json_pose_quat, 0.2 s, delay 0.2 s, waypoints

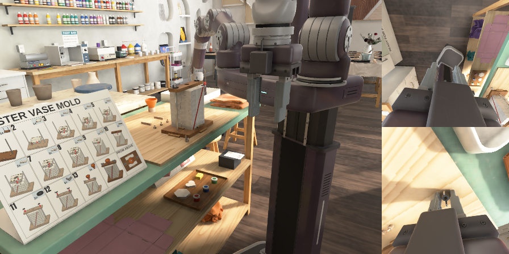R -51 -653 884, 0 0 -100, -100 -2 0, 25. L 339 289 1156, -1 -1 -100, 35 -94 0, 42. Base. Camera 700 655 1307, -45 -83 -34, -88 48 -3
{"right": {"position": [-0.051, -0.653, 0.884], "rotation": [0.001, -0.715, 0.699, -0.001], "gripper": 0.025}, "left": {"position": [0.339, 0.289, 1.156], "rotation": [0.002, 0.984, 0.178, -0.004], "gripper": 0.042}, "base": [0.000, 0.000, 0.000]}

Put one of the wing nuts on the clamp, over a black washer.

{"right": {"position": [-0.051, -0.653, 0.885], "rotation": [0.000, -0.715, 0.699, -0.001]}, "left": {"position": [0.339, 0.288, 1.156], "rotation": [0.002, 0.985, 0.174, -0.004]}}
